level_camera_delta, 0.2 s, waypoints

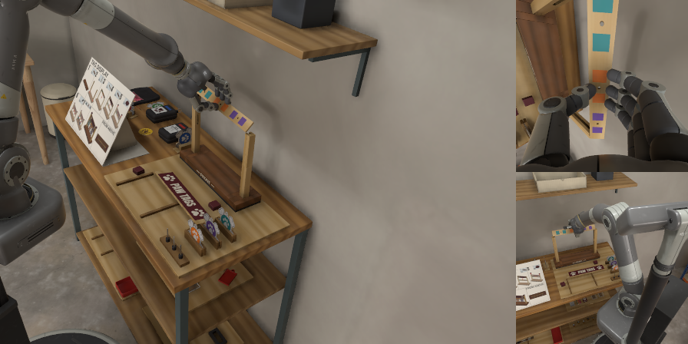R -74 600 1273, 57 68 46, 56 -73 40, 16, tips 0 -23 176, 30 17 179, 0 17 178, -30 17 178. Base. Camera 937, 6 57 82, 99 -10 0

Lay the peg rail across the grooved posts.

R510503505504500495485t500544474i500476489m500477489r500477489
